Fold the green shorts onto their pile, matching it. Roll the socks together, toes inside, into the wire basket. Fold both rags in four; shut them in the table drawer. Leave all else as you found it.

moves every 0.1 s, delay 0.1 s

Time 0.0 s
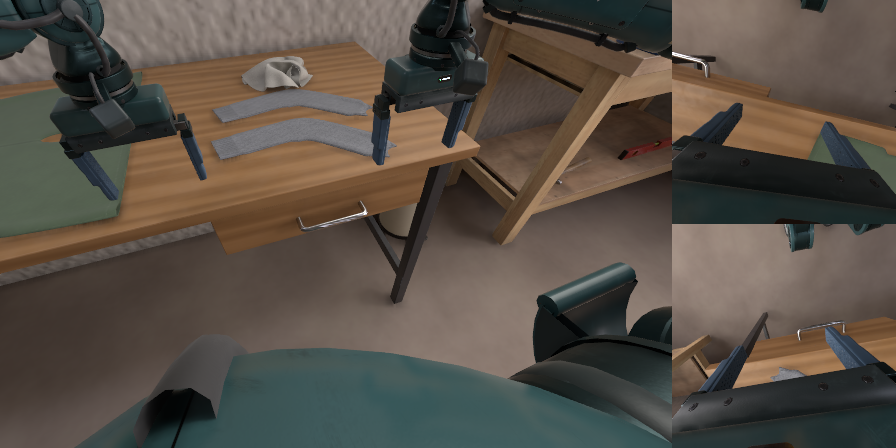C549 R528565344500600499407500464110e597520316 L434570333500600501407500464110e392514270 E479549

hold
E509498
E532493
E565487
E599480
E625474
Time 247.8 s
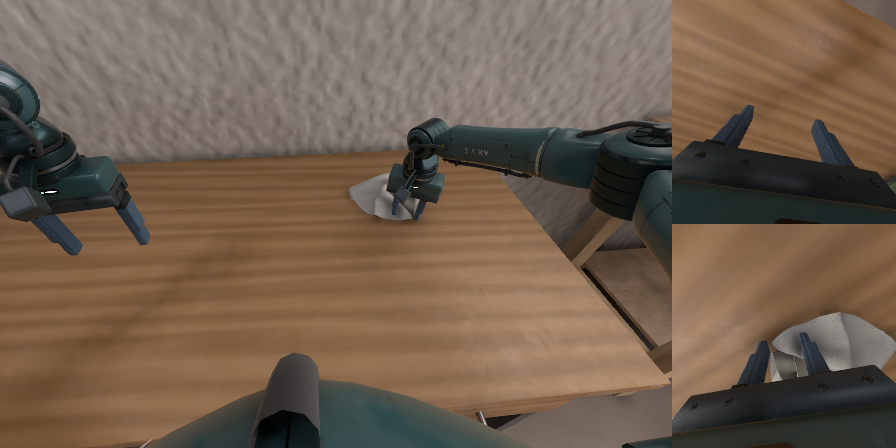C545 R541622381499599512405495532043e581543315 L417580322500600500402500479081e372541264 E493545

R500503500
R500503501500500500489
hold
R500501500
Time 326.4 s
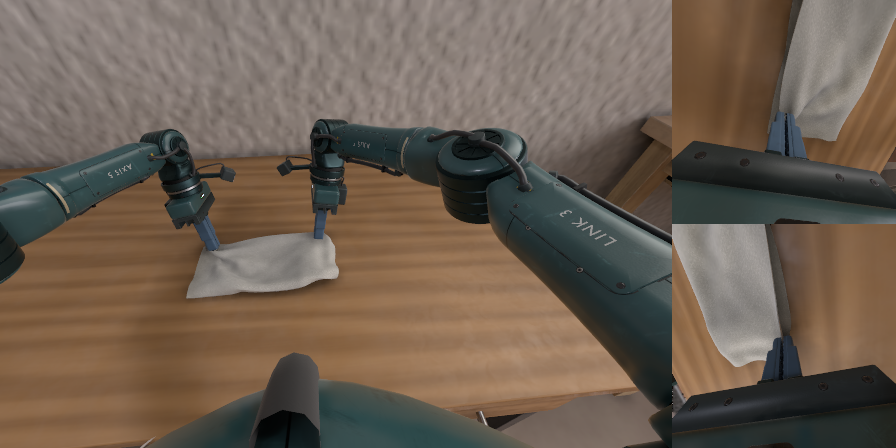C545 R488619361486595472489527596002e539546317 L433619355520595476510473404002e405552296 E493545

R499500500500501499533 L500500500500500500533
R499500501 L500500501
hold
hold
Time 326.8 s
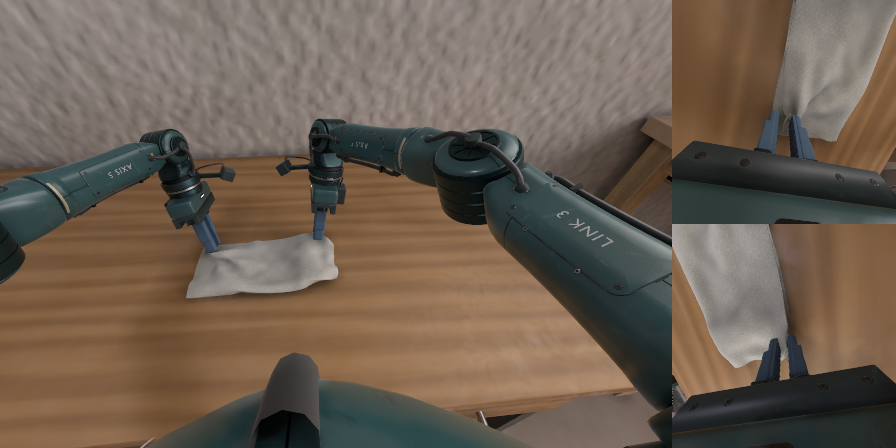C545 R488619361487595472491527596016e538546317 L433619355520595476510473404021e406552296 E493545

hold
hold
hold
R500494503501500501500 L500495503501500500500
R499487505503499501506 L500488505503500500506
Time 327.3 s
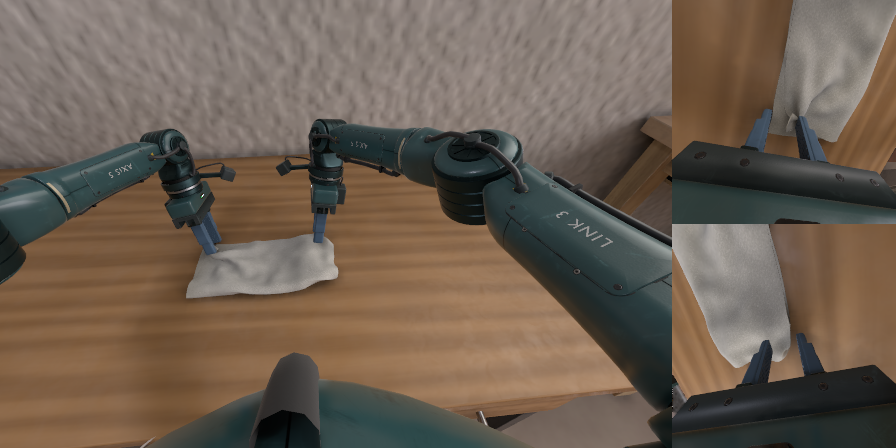C545 R488619361487595472490527596035e538546317 L433619355520595476510473404035e406552296 E493545

R500479506506499501500 L499480506505500501500
R500474505507500501507 L498474505507500501506
R504471502508500501500 L497472502508500501500
R506471498508500500504e525467503 L495471498508500502503
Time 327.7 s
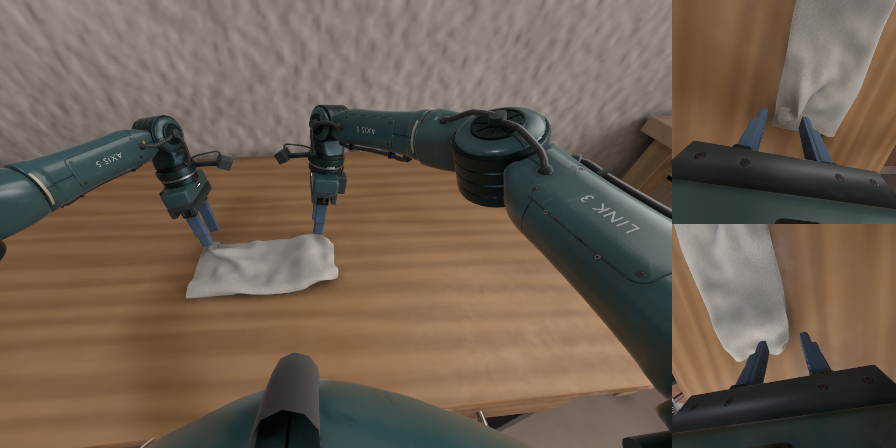C545 R488611363485597479489520597045e543539319 L433612357519597482511480403045e402548295 E493545

R509473494507500499500 L493473492507500502500
R510476492507500500500 L492476489507500502500
R510481492506500500500 L492482489505500501500
R508487493 L494487492503500501500
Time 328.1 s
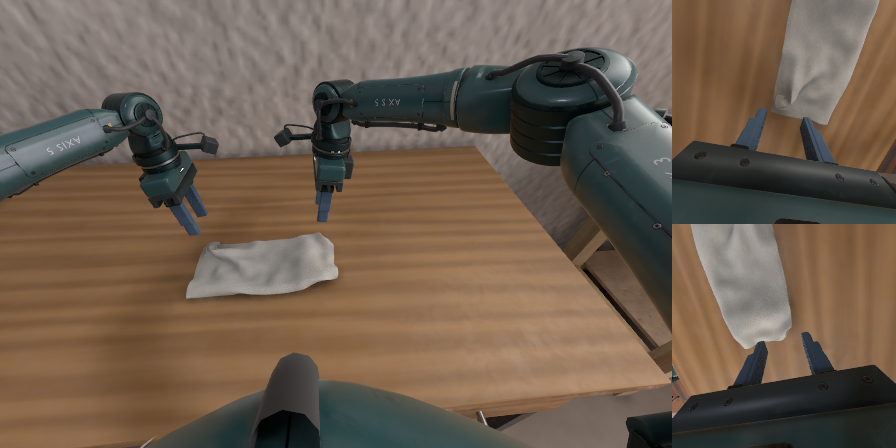C545 R491600361486598490489509599049e555526319 L430600355516598493511491401048e392542289 E493545

R504494496501500500500 L497493496
L499498499500500500503
hold
hold
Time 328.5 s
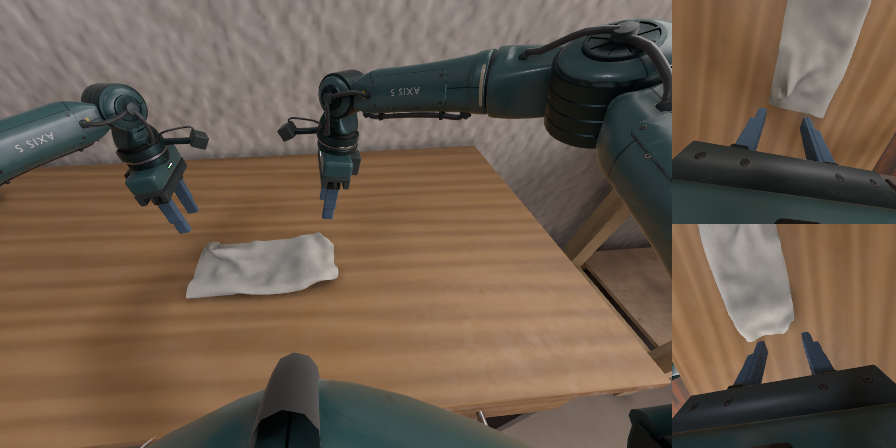C545 R493597359485599493489505599049e559522318 L429596352515599496511494401049e389540286 E493545

hold
hold
B498501500
B493504500
B486510500
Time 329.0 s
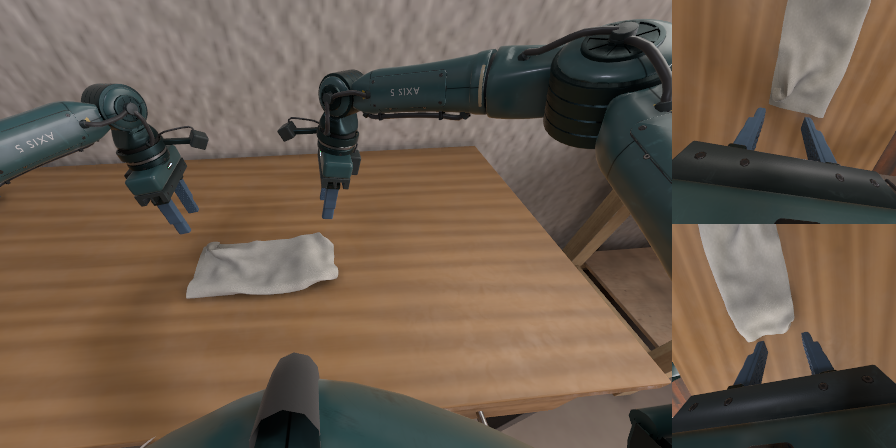C545 R493597359485599493489505599049e559522318 L429597352515599496511494401051e389540286 E493545

B478515499
B470521499
R500499499 B463525499
B457529499
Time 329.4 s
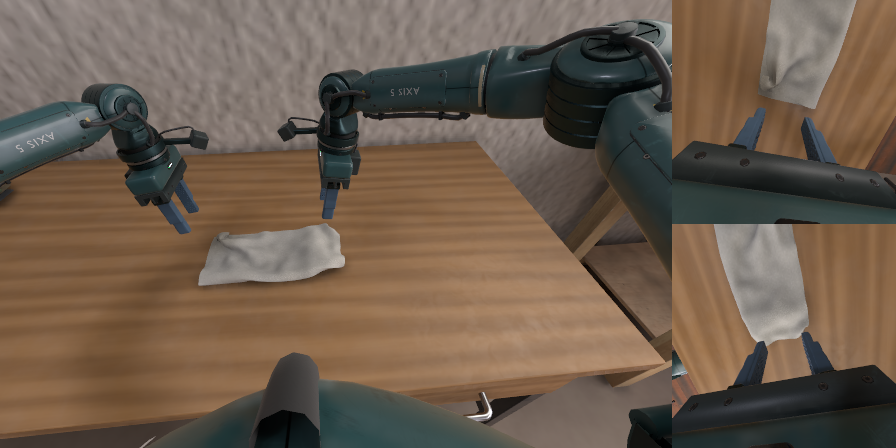C545 R493597359485599493489506599049e559522318 L429597352515599496511494401051e389540286 E493545

B452532498
B449534498
B447536498
B444538499
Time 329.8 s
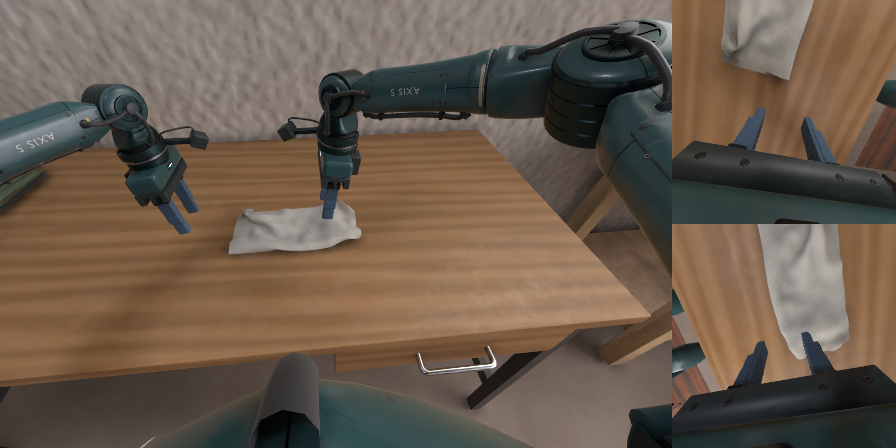C545 R493597359485599493489505599049e559522318 L429597352515599496511494401051e389540286 E493545

B443538499
B444538498
B446536498
B449535498
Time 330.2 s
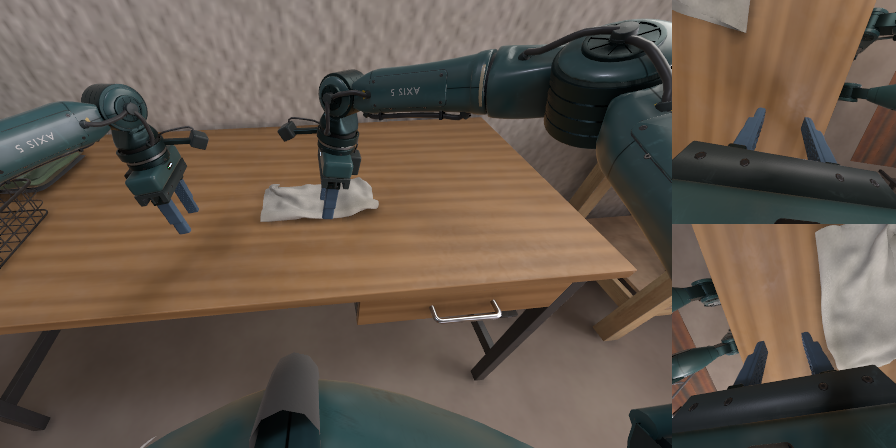C545 R493596360485599493489505599049e559522318 L429597353515599496511494401051e389540286 E493545

B453532499
L500500500 B457529499
B463525499
B469521499
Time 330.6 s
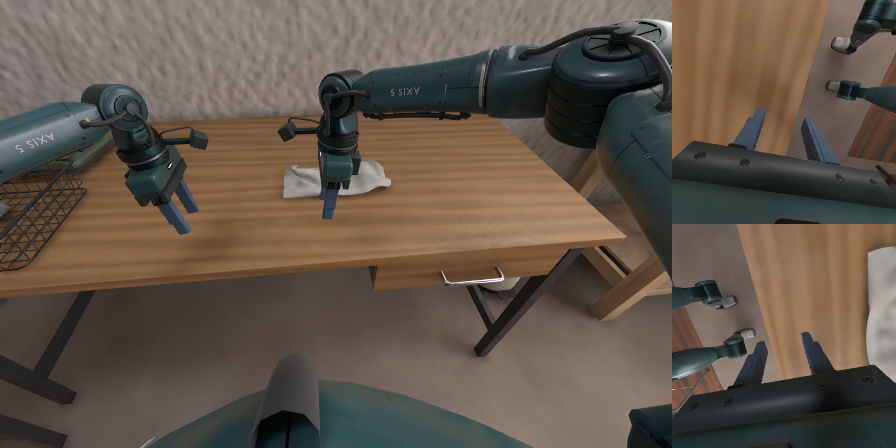C545 R493596360485599493489505599049e559522318 L429597352515599496511494401051e389540286 E493545

B476516499
B484511499
B492505500
hold
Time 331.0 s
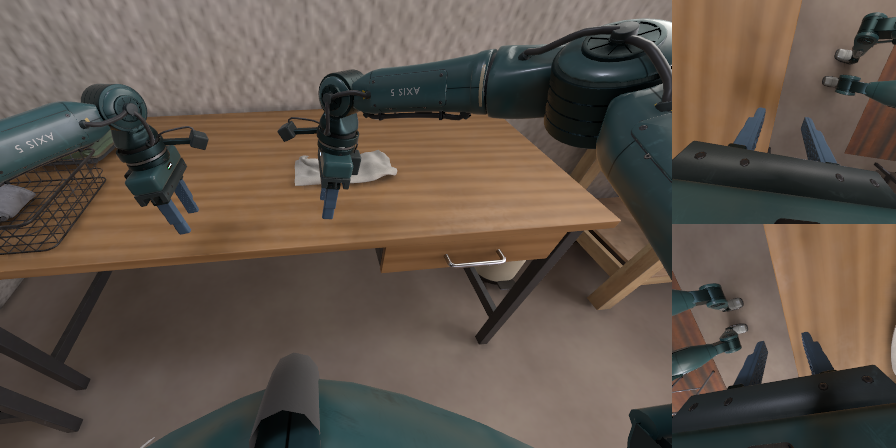C544 R493596360485599493489505599049e559522318 L429597353515599496511494401051e389541286 E493545

hold
hold
hold
hold
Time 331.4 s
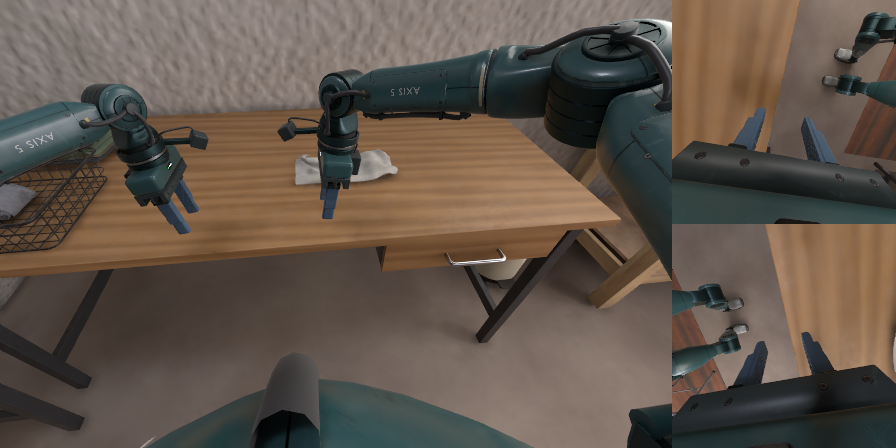C545 R493597359485599493489505599049e559522318 L429597352515599496511494401051e389540286 E493545

E489499
E465497
E437495
E419493
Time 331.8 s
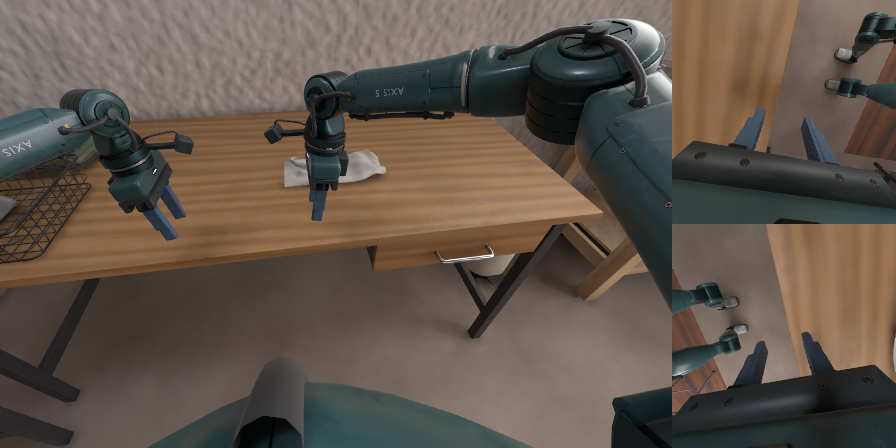C544 R484597359486599492482505598049e553522322 L420597347516599497518494402051e385541278 E489544

E424494
E449496
hold
hold
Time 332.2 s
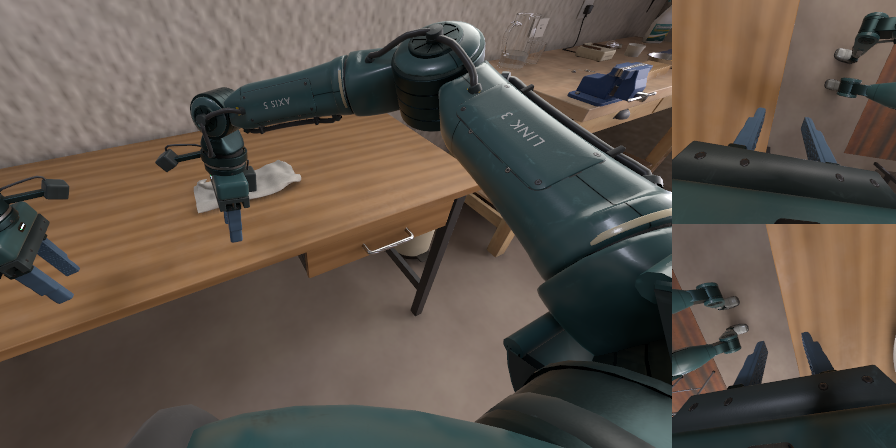C543 R448597349489599488455505589049e524523333 L390597319516599502545494411051e376541243 E472543

hold
hold
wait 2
R510500503502500500500
R522501507505500501500
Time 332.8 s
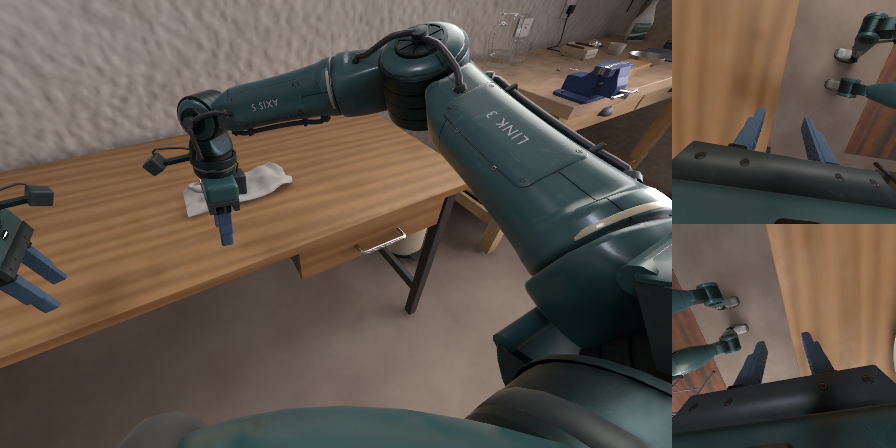C543 R446597348489599488453505588049e522523334 L388597317516599502547494412051e376541241 E471543

R536502512508500501500
R546504515509500501500
R550507516510500501500
R550508515511500502497e547489500
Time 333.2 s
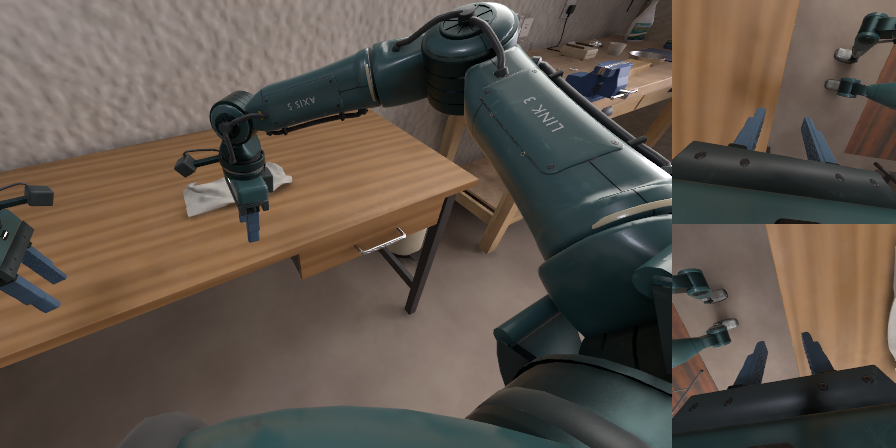C543 R459598352488599498453496588049e536519336 L388597317516599502547494412051e376541241 E471543

R549509514511500502500e547497499
R550511514510501501500e550507498
R550514515510501501500e553516496
R549514515511500501500e550518493
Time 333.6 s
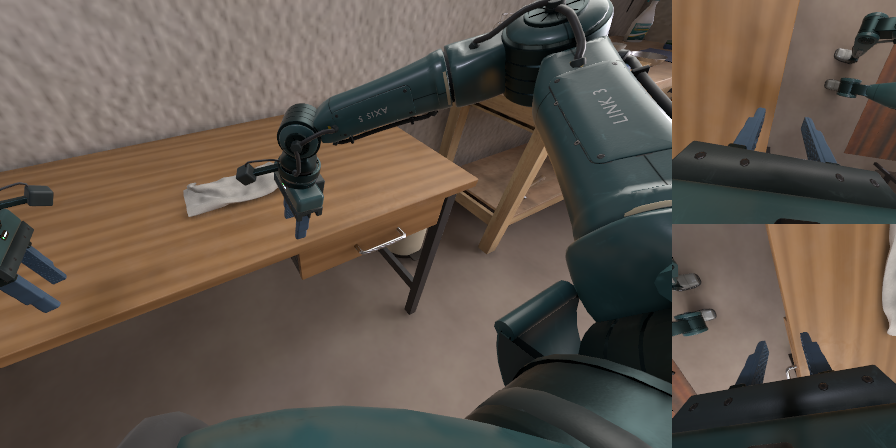C543 R480602359485598514454481587046e557518336 L388597317516599502547494412051e376541241 E471543

R549514514512500501500e551522489
R548515513512501502497e550523485
R548517512512501504500e552527479
R547518511512501506500
